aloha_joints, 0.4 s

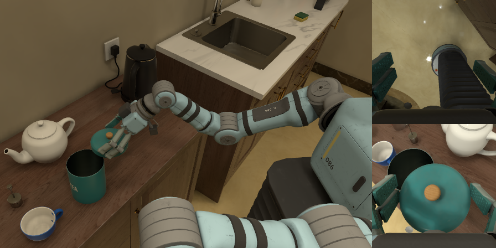R joints 47 15 80 16 -83 4, 633 -302 1024, 70 1 -71, -8 -99 -9, 110. L joints 102 0 12 0 -114 0, 551 211 1169, 0 0 -100, 0 -100 0, 120. Torso joints 372. Camera 600 368 1704, -22 -71 -67, -98 18 12
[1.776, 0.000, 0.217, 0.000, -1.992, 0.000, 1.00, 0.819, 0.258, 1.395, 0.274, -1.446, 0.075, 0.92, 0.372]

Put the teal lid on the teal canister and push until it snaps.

[1.746, -0.001, 0.286, 0.000, -2.032, 0.001, 1.00, 0.916, 0.149, 1.111, 0.211, -1.187, 0.068, 0.84, 0.372]
